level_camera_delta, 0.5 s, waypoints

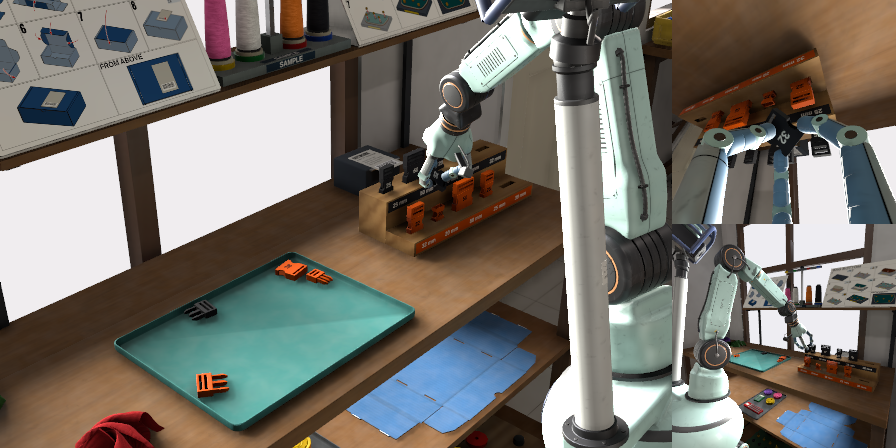R 198 708 1591, -13 88 47, -96 -22 15, 34, tips 0 -19 144, 26 11 146, -25 10 146. Base. Camera 879, 0 46 89, 100 1 0

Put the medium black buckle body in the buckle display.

R612486655504516530486i489498497m511498497 B500500500
